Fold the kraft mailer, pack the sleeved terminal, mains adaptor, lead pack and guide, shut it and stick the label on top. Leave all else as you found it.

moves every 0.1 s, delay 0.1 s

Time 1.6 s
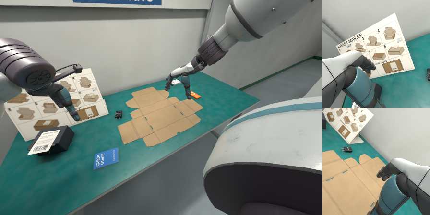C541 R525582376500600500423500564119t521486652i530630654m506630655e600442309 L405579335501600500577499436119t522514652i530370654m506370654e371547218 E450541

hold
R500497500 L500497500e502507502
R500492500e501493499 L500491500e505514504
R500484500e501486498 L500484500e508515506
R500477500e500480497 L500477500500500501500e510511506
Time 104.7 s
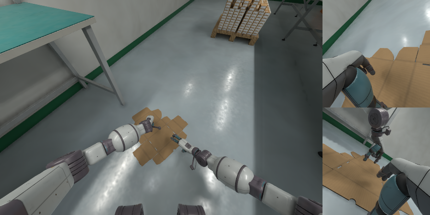C555 R538734317474591531440460569119t521486652i530629654m506630654e629623220 L480736364500600500500500400060t522497653i521387654m508446593e409626264 E500555

R488503510494499494500 L493514531500515499500e513485530
R488502510494499494500 L496513519500512499500
R488502510494500494500e471519490 L498512508500507500500
R489502510493500494500e470518491 L499510502
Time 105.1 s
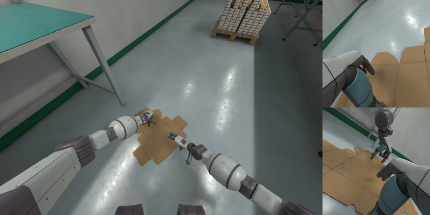C555 R534735321482596521436472572119t521486652i530629654m506630654e621629217 L477741378500600499479499402060t522497653i521387654m508445593e414620277 E500555

R489502510493500494500e471516497 L500510499
R490503509494500495500e475513501 L500509499
R493502506497500496500e484508501 L501505500
R498501502499500498500e494503500
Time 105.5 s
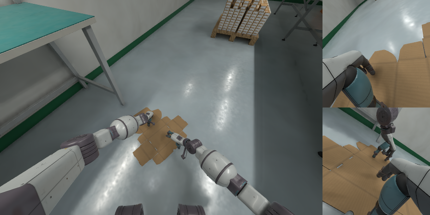C555 R529737324489599511434484574119t521486652i530629654m506630654e609636216 L477744379500600500477500403061t521498653i521388654m508446593e418620279 E500555

hold
L500504499500500500500
hold
R500501500 Li501498500
R500508498498501499500 L500505499
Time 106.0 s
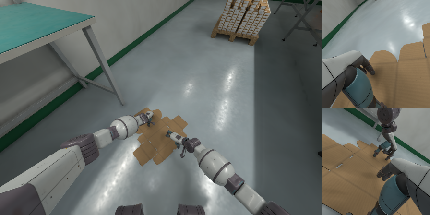C555 R529737325491599511434486574119t521486652i530629654m506630654e608637216 L477744379500600500477500403061t521498653i521388654m508445593e418620279 E500555

R500514496497502498500 L500506499t500498501
R500516497497502497500 L500507499
R500513499 Li500497501
R500510501499500499500 Lt500497500
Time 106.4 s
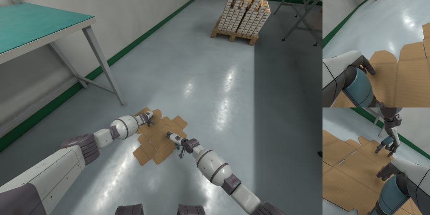C555 R529742324494600507436491576119t521486652i530629654m506630654e604638216 L477744379500600500477500403062t521499654i521388654m509445593e418620279 E500555

R501507501
R500504500 Lt501496501i501503500m500500499
Lt501487501i501514500m500500496
Lt501476500i502524499
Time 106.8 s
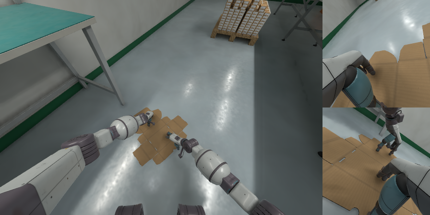C555 R529744324494600506435491576119t521486652i530629654m506630654e603639217 L477744379500600500477500403062t521499654i521387655m509445592e418621279 E500555

Lt501473500i502526499m500500496
R500502500 Lt501480499i502515499m500500496
R499502501 Lt501495500i500498501m500500496
R497502503t500501500 Lt500502500i499489501m500500496
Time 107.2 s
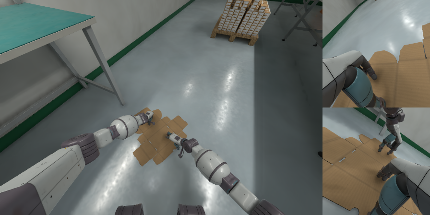C555 R529744324495600506435492576119t521486652i530629654m506630654e603639217 L477744379500600499477499403035t521483654i523408655m509445587e418620280 E500555

R496502504 Lt500507500i499486501m500500496
R496501505 Lt500509500i499484500m500500496
R497501504t501504502 Lt500510500i499486500
R498501502t501505502 Lt500510500m500500501
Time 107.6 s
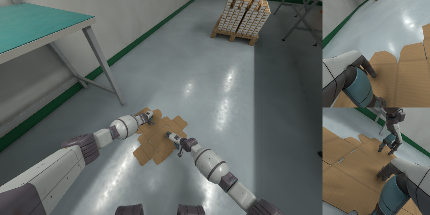C555 R528744325495600506435492576119t521483651i530629654m506630654e602639218 L477744380500600500477500403043t521484654i522396655m509445582e418620279 E500555

Rt500506502 Lt500510500i500495500m500500503
Lt500509500m500500505
Rt500507502 Li500496499m500500505
R498501501501500501500 Lt500508499m500500504
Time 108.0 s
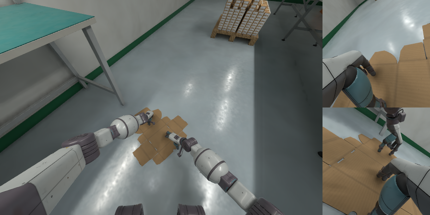C555 R528744325495600506435492576119t521484651i530629654m506630654e601639219 L477744380500600499477499403050t521489654i522391655m509445585e418620280 E500555

R498499502503500502500t501507502 Lm500500503
R499496501506500505500t501508502 Lm500500503
R501494499508500508500t501509503
R502492498510500509500t501510503 Lt500505500
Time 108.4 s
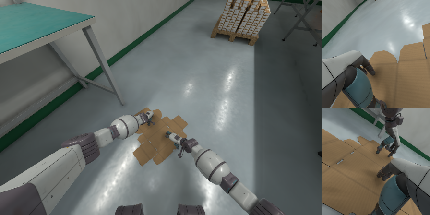C555 R528743326491599511436486575119t521483651i530629654m506630654e603639218 L477744379500600499477499403054t521491653i521389654m509446590e418620280 E500555

R502491497511500510500 Lm500500501
R503492496512501510500t500510503
R505493496511501510500
R506495494510500510500 Li500498500
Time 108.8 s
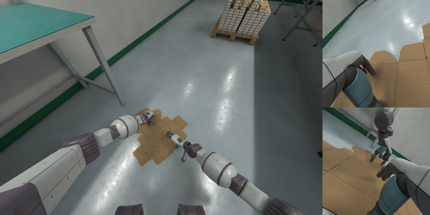C555 R528739325479594526439467572119t521491653i530629654m506630654e614633219 L477744379500600499477499403054t521492653i522389654m509446591e419620280 E500555

R507495495509500509500t501502500
R504497496506500506500t501499499
Rt500497499 Lm500500501
Rt500495499 Li500499500
